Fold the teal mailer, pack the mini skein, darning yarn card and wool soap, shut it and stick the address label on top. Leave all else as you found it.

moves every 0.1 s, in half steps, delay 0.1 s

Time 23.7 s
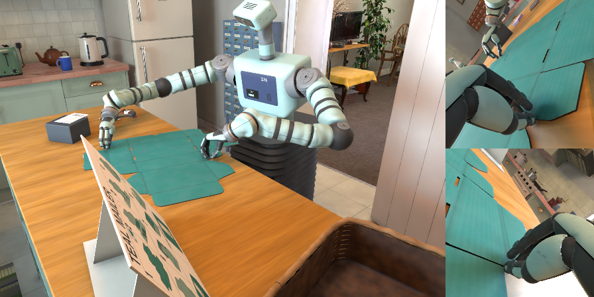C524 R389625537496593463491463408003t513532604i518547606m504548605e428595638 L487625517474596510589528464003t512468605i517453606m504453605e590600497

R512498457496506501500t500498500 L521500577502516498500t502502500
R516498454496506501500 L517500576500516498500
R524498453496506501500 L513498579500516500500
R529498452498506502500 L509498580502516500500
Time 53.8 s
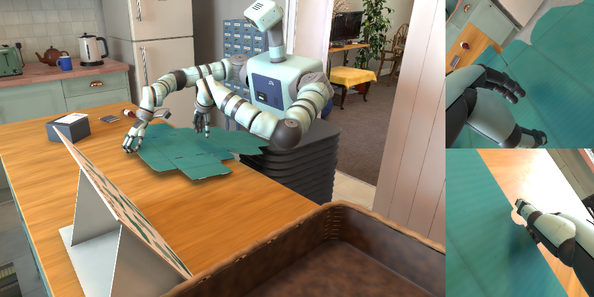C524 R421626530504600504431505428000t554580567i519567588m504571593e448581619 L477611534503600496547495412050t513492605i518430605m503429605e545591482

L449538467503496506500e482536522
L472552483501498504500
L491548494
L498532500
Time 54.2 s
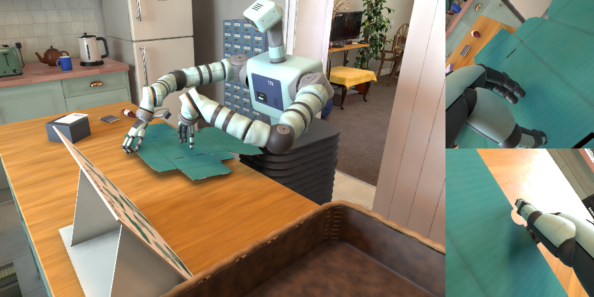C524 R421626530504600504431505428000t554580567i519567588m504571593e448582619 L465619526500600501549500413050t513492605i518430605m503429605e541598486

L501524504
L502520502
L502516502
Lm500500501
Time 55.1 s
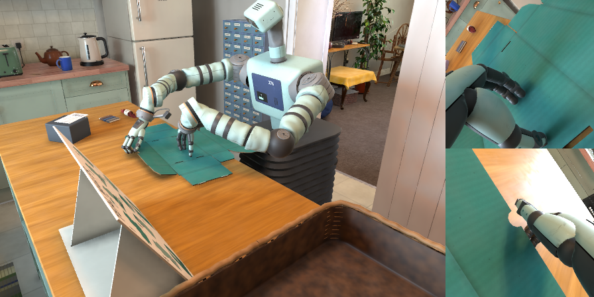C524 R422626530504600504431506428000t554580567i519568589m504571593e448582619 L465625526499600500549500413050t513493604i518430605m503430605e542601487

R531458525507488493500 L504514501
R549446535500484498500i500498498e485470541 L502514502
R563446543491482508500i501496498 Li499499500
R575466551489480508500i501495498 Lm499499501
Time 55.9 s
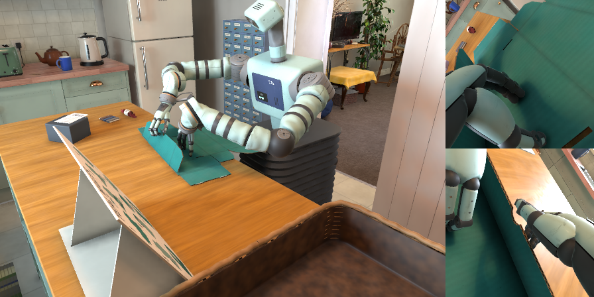C524 R444617545499600499449499414000t554580567i520570588m504571593e444578639 L465625526499600500549501413051t512492604i517429605m504429605e542601487

R453480519502508498500i500493500
R424470517504514497500 Lm498501501
R418474518504512497500i500497501 Lt501499501
R424486519503508495500i500499501 Li501501500
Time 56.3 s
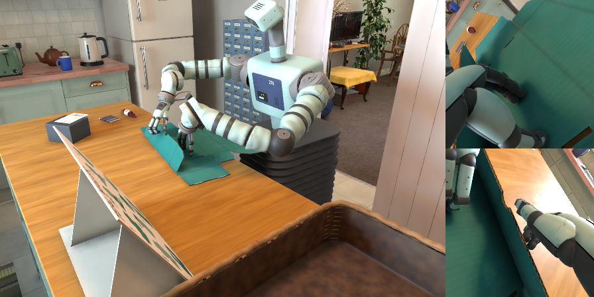C524 R437616551500600500447500415000t554580567i520565587m504571593e443577644 L465625526499600500549501413050t513492604i517429605m504429605e542601487

R435496521501502494500i500500501
R446506529494492491500i500501501
R458510535488482490500i500503500
R462512536486476488500
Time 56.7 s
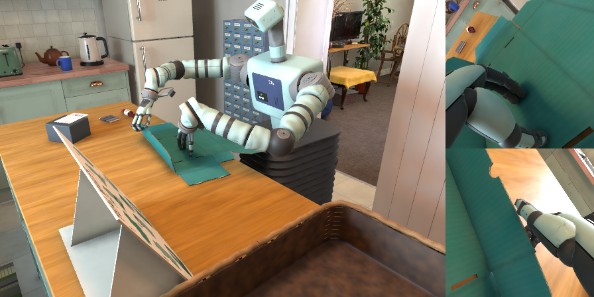C524 R423615556506600500446503416000t554580567i520564588m504571593e444577649 L465625526499600500549500413050t513491605i518429605m503429605e541601487

R464512535483476487500i500503500
R466512533485478487500 Lt500499500
R471512528488482490500
R485506515493488495500
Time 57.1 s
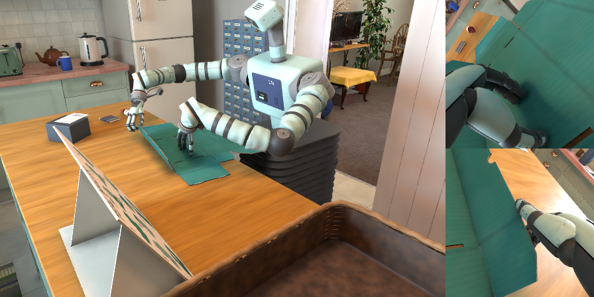C524 R415618564516598490462497408000t554580567i520567588m504571593e445583656 L465625526499600500549500413050t513492605i518429605m503429605e542601487

R494500503498496498500 Lt500499500
R500498498 Lt500499500
Lm500500501
hold
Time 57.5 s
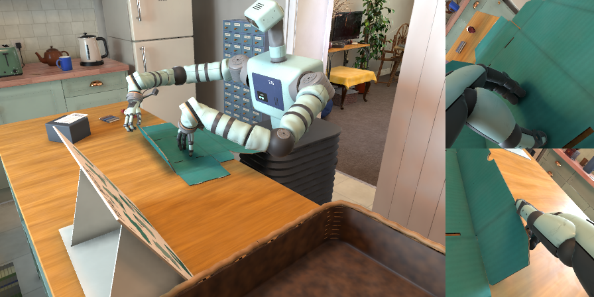C524 R413619566519597487467494406000t554580567i520568588m504571593e445585657 L465625526499600500549500413050t513492605i518429605m503430605e542601487

hold
R501498496
hold
R499500496 Lt499499500
R500500498 Lm500499501
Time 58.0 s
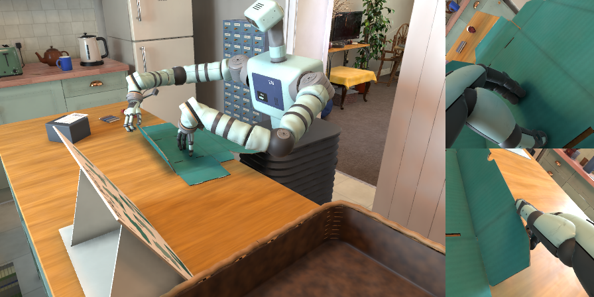C524 R413619565519597487467494406000t554580567i520568588m504571593e445585657 L465625526499600500549500413050t513492605i518429605m503430605e542601487

hold
hold
R519494517500502502500 Li499500500
R541492533501506504500
R558492538499508504500
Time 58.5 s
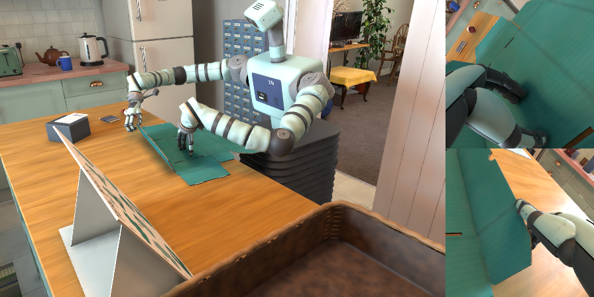C524 R414619567518597487466494406000t554580567i520568588m504571593e445585659 L465625526499600500549501413050t513492604i518429605m504429605e542601487

R569494532499506506500
R575500508500504508500
R576506481498502511500i500498499 Lt498499500
R564508453498500513500 Li501500500
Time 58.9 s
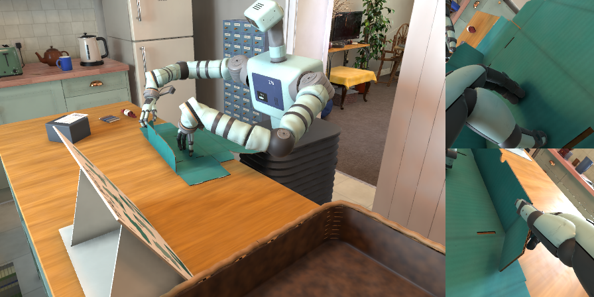C524 R428618573512598486462491408000t554580567i520568588m504571593e448582671 L465625526499600500549500413050t513492604i517430605m503429605e542601487

R552512433500498512500
R531516427502498510500i501499500 Lt499497500m499497502
R507514431500498510500i501500500 Lm499496502
R494514438500498508500i500501500 Lt499497500i500499500
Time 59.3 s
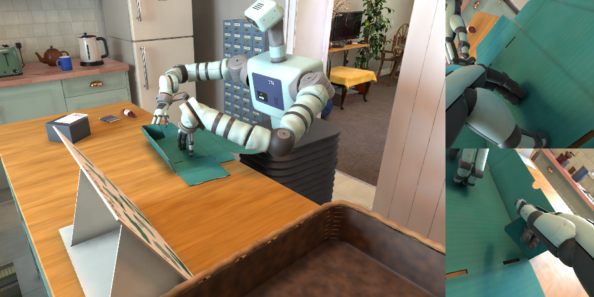C524 R438621561503599485462487409000t554580567i519567588m504570593e446585662 L465625526499600500549501413050t513493604i518430605m504431605e542601487

R491512451500500508500
R493490495500500502500 Lt499497500m499496501
R496462542501500494500
R496446562500500490500
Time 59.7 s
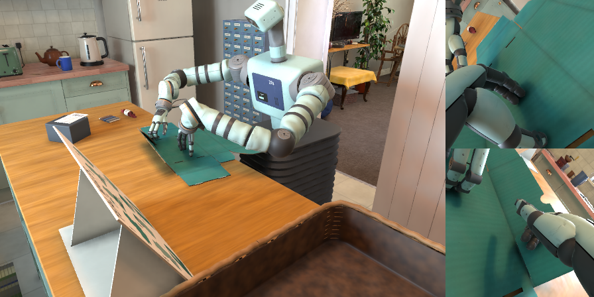C524 R437622552499599485463486408000t554580567i519568588m504570593e445588654 L465625526499600501549501413050t513493604i518429605m504430605e542601487

R491442561500500490500m500501501
R478436545502498491500 Lt499497501m499496502
R466432527503498493500
R467442517501500494500 Li500500501
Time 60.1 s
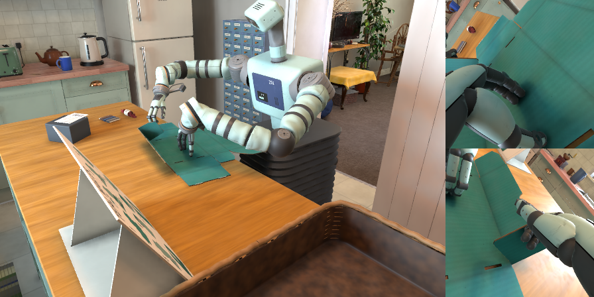C524 R434610564505599485462488408000t554580567i519568588m504571594e446578665 L465625526499600500549501413050t512493604i518429605m503430605e542601487

R474458513m500499499
R487476507 Lt499497500i500501500m499495501
R496492501 Lt500498500i500500499m499497501
Lt500491499i500505499m500502499
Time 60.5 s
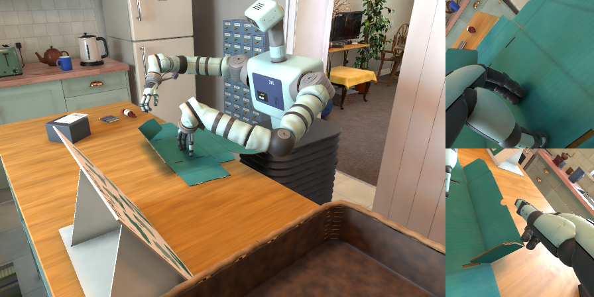C524 R429601567508599485462489408000t554580567i519568588m504571593e446574666 L465625526499600500549500413050t513492605i518429606m503430605e542601487

Lt501483498i500510499m500505499
hold
Lt500486499i500506500m500503500
Rt502499501i500501503 Lt500491499i500502500
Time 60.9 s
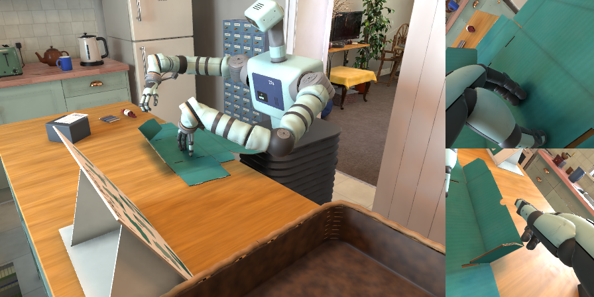C524 R429601567508599485462490408000t554580567i519568588m504570593e446574666 L465625526500600500549500413043t513490604i518435605m504434605e542601487

Rt510483511i499505510m500503503 Lm500499500
Rt505456527i499513516m500507507
Rt482432536i499515514m500512510
Rt454424526i499513507m499516509
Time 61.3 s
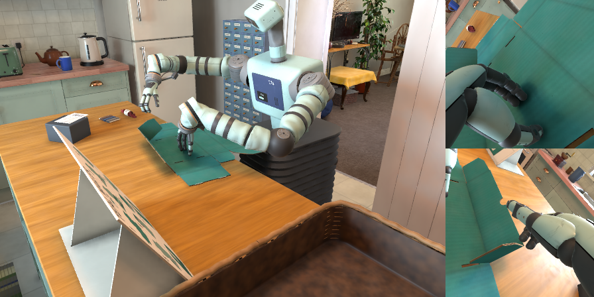C524 R429601567508599485462490408000t562566577i519574598m504573596e446574666 L465625526500600500549500413036t513484604i518436605m504434604e542601487

Rt457446514
Rt467469500i499504499
Rt486487498m500502501
Rt493494498i500502500
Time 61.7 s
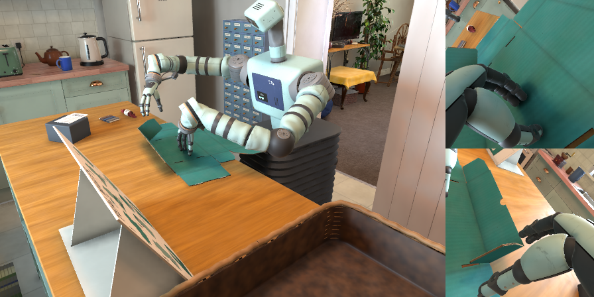C524 R429601567508599485462490408080t520495605i518587605m503589605e446574666 L465625526500600500549500413036t513484604i518436605m504434604e542601487

Lt500498500i500500501m500499500
R509498506498496498500t498510501i500489502m500494500 L504504497500502500500t500499501i500498501m500498501
R526500517492488500500t499514501i500485501m500488500 L507484495500506500500t500506501i500493501m500494501
R542502529486480501500i500487501 L505468485500508500500t500514501i500488501m500490501
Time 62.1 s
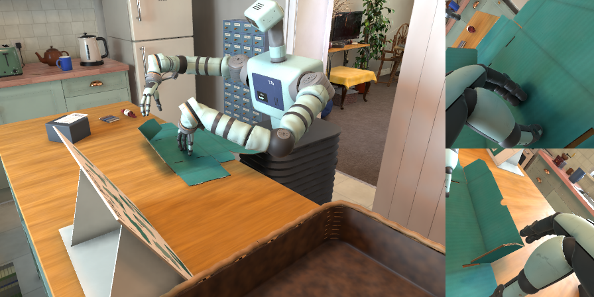C524 R430601568509598485463489408080t513491604i518587605m503589605e447574667 L465625526500600500549500413036t513483604i518436605m503433605e542601487

R556500536482474499500t500509500i500491499m500488500 L503462471500508500500t500516500i500488500m500490500
R563502541482470499500i500496500m500495500 L497472450
R563504541482470499500i500496500m500495500 L486488427
R561504541480470500500t500501498m500496500 L483504424
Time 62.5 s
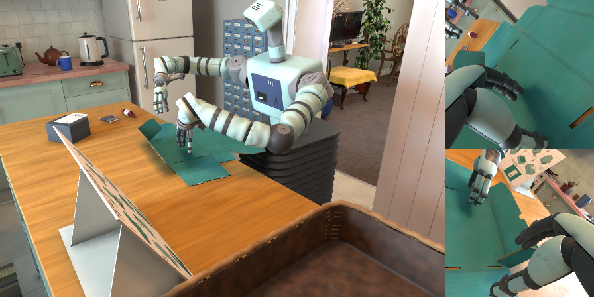C524 R440602575512596475480477405055t513506606i517572605m503575605e452576680 L465619519500600500544500410062t513498605i518423606m503423605e541596485

R558506540479470498500t500499500i500495500m500496500 L489518441m500499500
R560506539481470497500t501514500i500488499m500491499 L493524465
R563504541482470499500t500504500i500498500m500499500 L499522486
R563504543480468500500t501517498i500493499m500495499 L502520498
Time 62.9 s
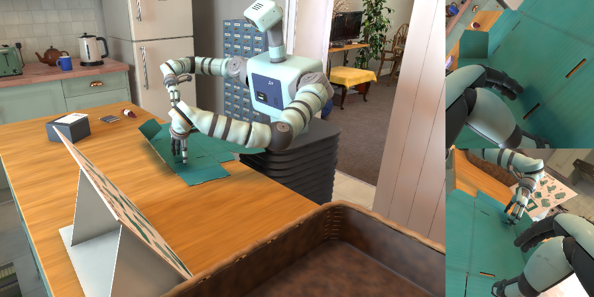C524 R453603583519591464501463407048t513507605i517567605m503570605e459579692 L462622506500600501544501410065t513500604i518422606m503422605e540595486

R561504543479468498500t499495499i500507500m500503500 L502520500
R561506541479470498500i500506500 L502516502
R560506539479470498500e534576520 L504514499
R558506538482468499500t500495500e534592510 Li500499500
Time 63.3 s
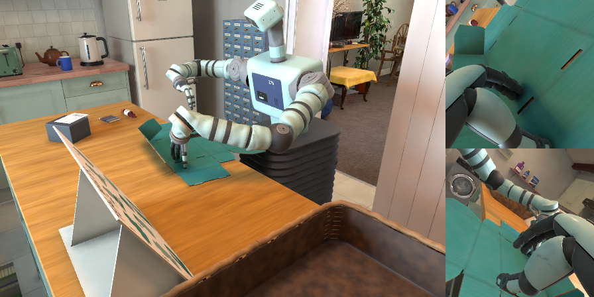C524 R467604593528585455522449417043t513513604i518567605m503569605e467586700 L461625506499600501544501410066t513501604i518422606m503422605e540597486

R558506538482468499500e538582507
R558506538482470499500
R560506537480470500500
R555512532482472499500 Lt500499500m501499501
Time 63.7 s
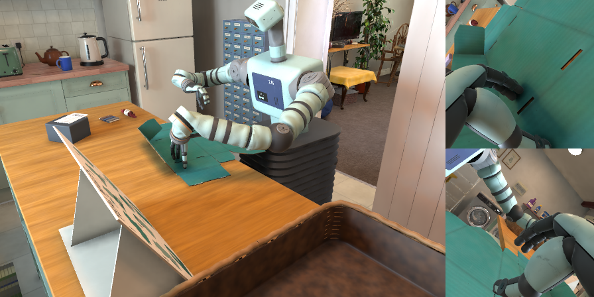C524 R480605601538578451539438432049t513508604i518570605m503570605e476602703 L461625506499600501544501410066t513501604i518422606m503422605e540597486

R546522526485478499500 Li500498499m501498501
R532542516489494498500 Lt500499501
R519568504496514499500 Lm501498502
R509574496500522500500 Li500500501
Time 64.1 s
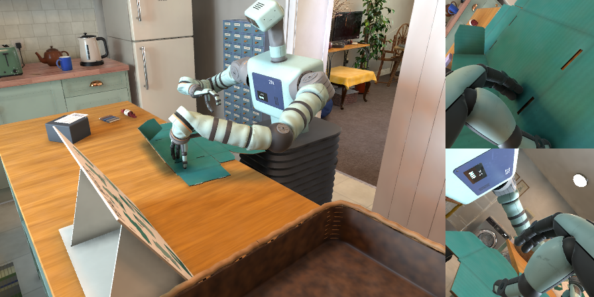C524 R490611607545572447547430445050t513508604i518570605m503570605e486612705 L461625506499600501545501410066t513501604i518421605m503422605e540597486

R505560493500520502500 Li500501501
R503538495500514502500 Lt500498500
R502516498 Lt500499500m500499501
R500502498 Lt500491500i500506500m500503500
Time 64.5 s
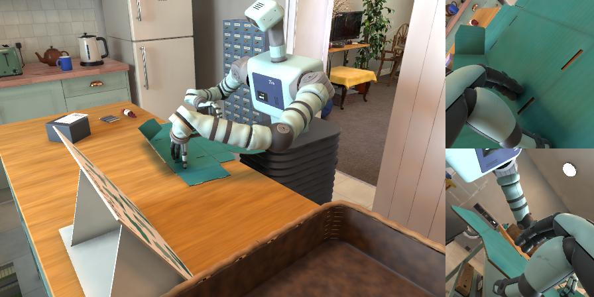C524 R491625607537571441539430440050t513508604i518570605m503570605e498619707 L461625506499600501545501411066t513500605i518421606m503422605e540597486

R500496498502500500500 Lt501481500i500512500m500506499
Lt501478500i500513500m500507500
Lt501483500i500509500m500505500
R508498488 Lt501491500i500503500m500499500
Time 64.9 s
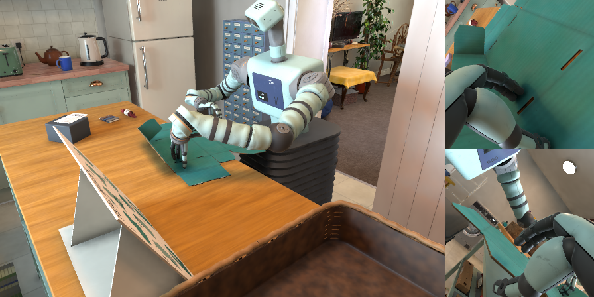C524 R491625607537572441538430439050t513508604i518570605m503570605e499619707 L462625505499600500545500410059t512497605i518426606m503426605e540597486

R519500470 Lt501497500i500499500m500496500
R525496459 Lt501500500i500498500
R526486456500498500500 Lt500502500i500497500m500497500
R520464468500490502500 Lt500503500i500496500
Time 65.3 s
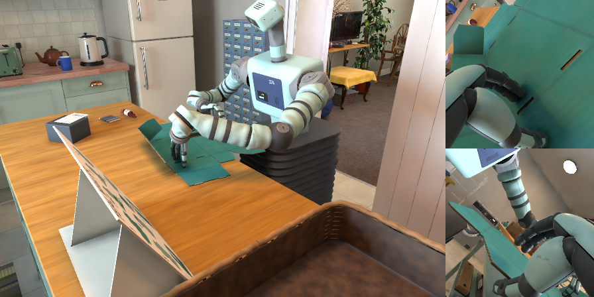C524 R494625601537572441538430439050t513508604i518570605m503570605e496622704 L462625505500600500544500410054t512493605i518428605m503425605e540596487

R509432484502480502500 Lt500504500
R494410489504484501500 Lt501504500i500495500m500499501
R481404485505498503500t499502500 Lt501504500
R472406479507512505500t499503501e431432489 Li500494500
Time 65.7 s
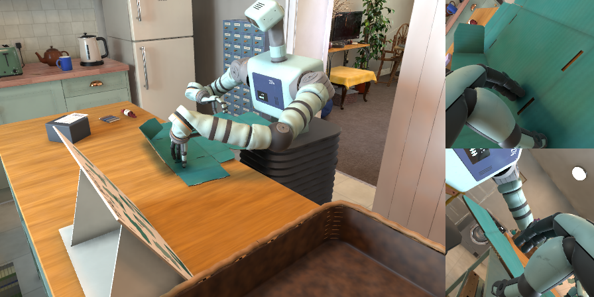C524 R496612597542574447545432442051t513506604i518570605m503570605e482617699 L462625506500600500544500410055t512494605i518428606m503423605e540596487

R460412473509522506500e435414490 L502516500t501504500m500499500
R456426470512526508500
R460442473512526508500t499504500 Lt500504500
R465456476511528506500
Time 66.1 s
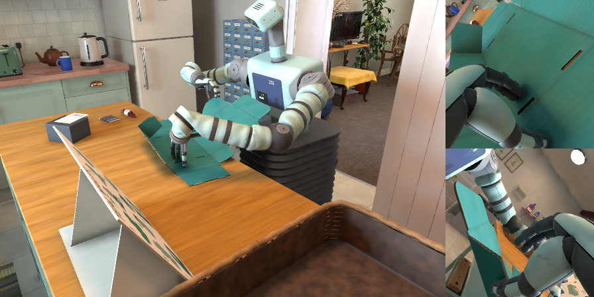C524 R488594592530580448540440431051t513507605i518570605m503570605e468599697 L461625505499600501544502410057t513495605i518428606m503423605e540597486

R465468478509532502500
R465472478509534502500
R465474478509534502500
R463476477509534502500
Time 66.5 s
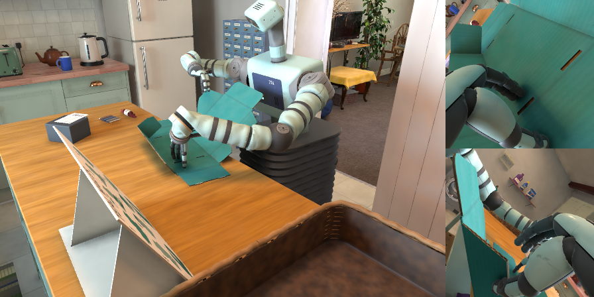C524 R479587587516585449524447419050t513508605i518570605m503570605e464580697 L461625506499600501545501410058t513496605i517428606m503423605e540597486

R459478475509532504500t498503499
R450476471511532502500
R438476465515534501500
R431482460516530501500
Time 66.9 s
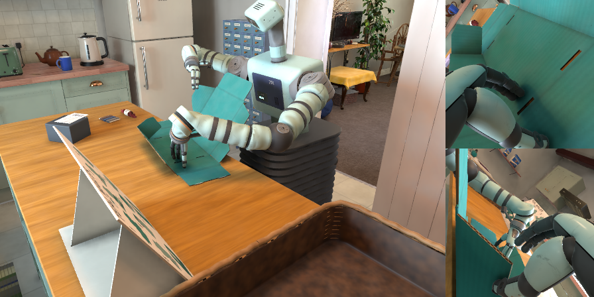C524 R469582582502589454503453412050t513508604i518570605m503570605e462566694 L461625506499600501545501410058t513496605i517428606m503422605e540597486

R425490457518524499500t498503500
R422498456518520499500
R422504454518516499500
R427512457516512499500
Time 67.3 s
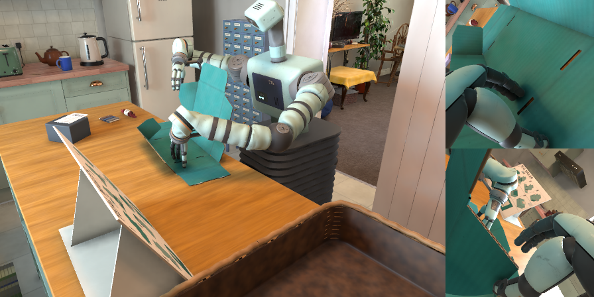C524 R453580573495594466485466407050t512508604i518570605m503570605e452568680 L461625506500600500545501410058t513496605i517428606m503422605e540597486

R436520461512508500500
R441526466510508500500t501501500
R441528468508508500500t501498500
R474514483
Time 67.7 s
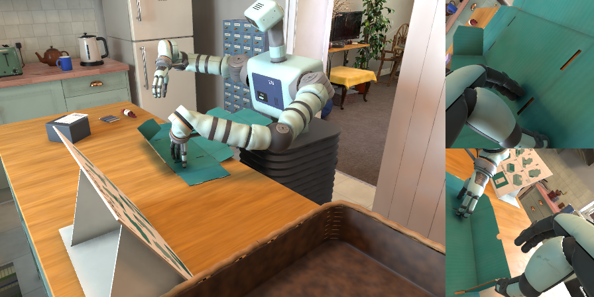C524 R437585565495597477478476405047t511510604i518570605m503570605e447570667 L461625506500600500544500410059t513496605i517426606m503422605e540596486

R529488513494496501500t501498500
R568468534488492502500
R581464542486490503500
R584474543484488503500
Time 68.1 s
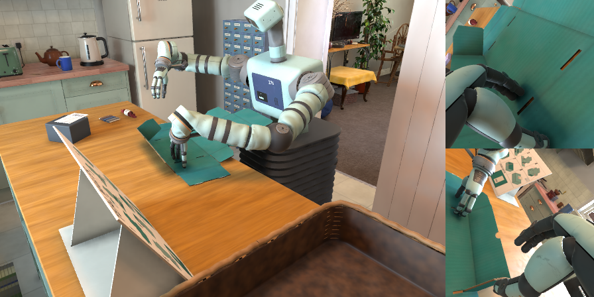C524 R440584567494596474479474406049t512508604i518570605m503570605e448570670 L461625506500600500544500410059t513496605i518426606m503422605e540596486

R586486545482486501500
R584496543482482501500
R576502536484480501500
R567506532485476499500
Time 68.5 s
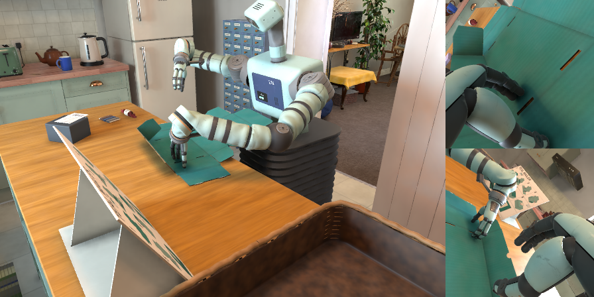C524 R458580576494592461489461409049t513508604i518570605m503570605e456566685 L461625506500600500544500410059t513496605i517426606m503422605e540597486

R561512529487472498500
R554516524489470498500
R542514518491472498500
R536512516491474498500
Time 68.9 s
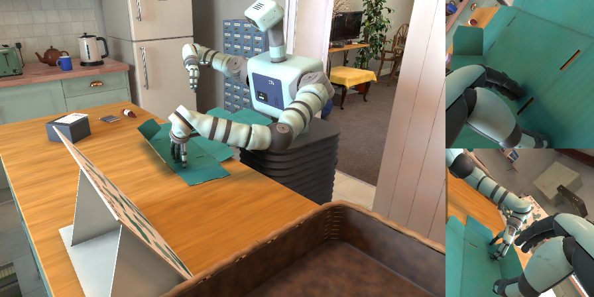C524 R471582583503588452506452412049t513508604i518570605m503570605e464564696 L461625506500600500544500410059t513496605i517426606m503422605e540597486

R531512514493474497500
R527512513494476499500
R521512512496480499500
R516512511495482497500
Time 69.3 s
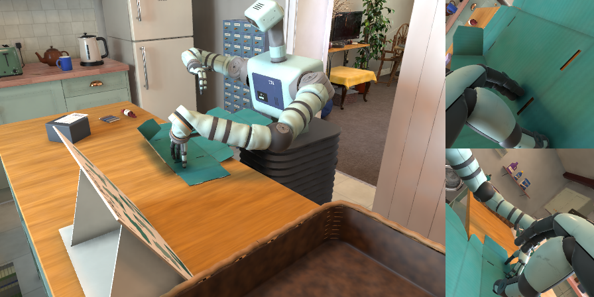C524 R478585586513585448522447418049t513508604i518570605m503570605e466573699 L461625506500600500544500410059t513496605i517426606m503422605e540597486

R516510511496484499500
R510508519498488498500
R499506529
R491504536498500498500
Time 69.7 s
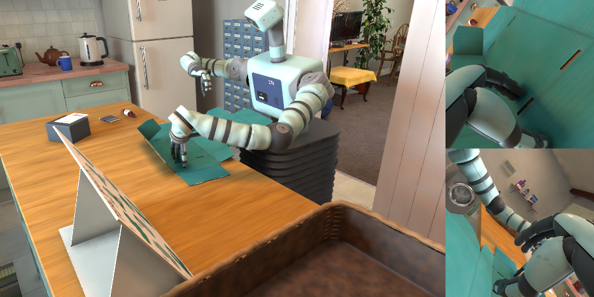C524 R481588590520583448530444423049t513508604i518570605m503570605e467583700 L461625506500600500544500410059t513496605i517426606m503422605e540597486

R487504541
R490504532500502500500
R494500513
hold
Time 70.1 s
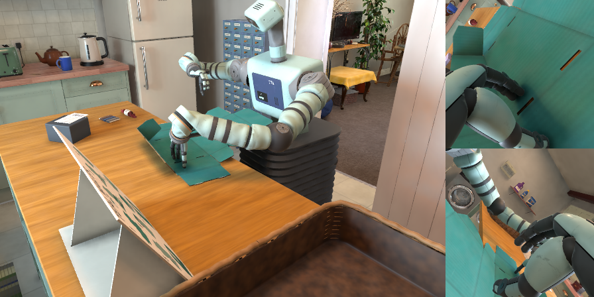C524 R479589598520582446530443424049t513508604i518570605m503570605e474590706 L461625506500600500544500410059t513496605i517426606m503422605e540597486

hold
hold
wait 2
R501498496
hold
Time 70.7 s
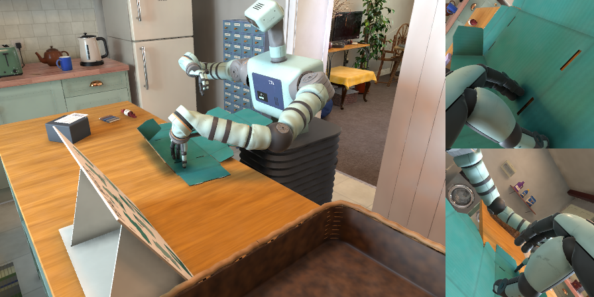C524 R479589599520582446529443423049t513508604i518570605m503570605e474590706 L461625506500600500544500410059t513496605i517426606m503422605e540597486

hold
hold
R491522496503508493500
R478548494506516487500
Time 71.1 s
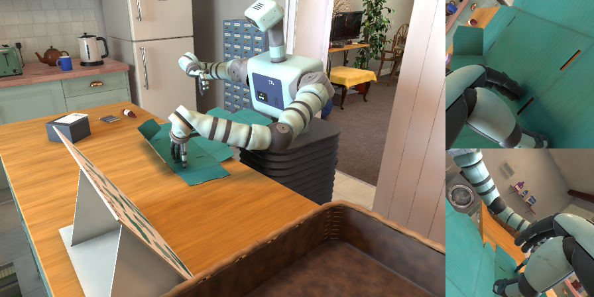C524 R478590598520582447528443423049t513508604i518570605m503570605e474590706 L461625506500600500544500410059t513496605i517426606m503422605e540597486

R470564493507522484500
R466574494511526482500
R464580493510528480500e510500508
R462580491510530480500e505502505
